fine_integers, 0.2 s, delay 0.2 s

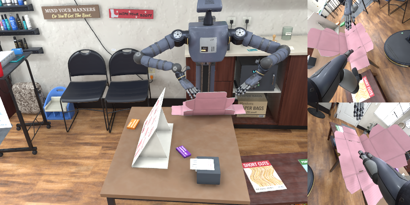R 385 -141 856, 2 1 -100, 68 74 2, 30, tips 56 104 75, 26 143 97, 4 154 102, -17 145 97, -40 121 88. L 433 274 911, -3 16 -99, -20 97 16, 89, tips 23 -45 80, 27 -144 97, 4 -154 102, -18 -145 97, -39 -123 85. Base. Camera 2164 -158 1828, -86 -12 -49, -10 99 -6
38466,-14142,85605,11351,29161,235,2968,5593,10366,7469,2628,14312,9716,434,15356,10191,-1723,14513,9732,-3957,12069,8810,43349,27417,91081,3111,-30997,-2551,8868,2280,-4524,8038,2652,-14372,9675,436,-15413,10162,-1779,-14454,9740,-3883,-12304,8489,0,0,0

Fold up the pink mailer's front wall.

32675,-12549,82693,10862,28990,1655,2965,5661,10321,7482,2646,14234,9770,422,15326,10213,-1716,14514,9731,-4015,12295,8487,45459,19024,88892,2081,-31265,-1510,8946,2283,-4531,8038,2667,-14412,9631,436,-15606,9888,-1807,-14410,9771,-3892,-12313,8478,-9,0,1
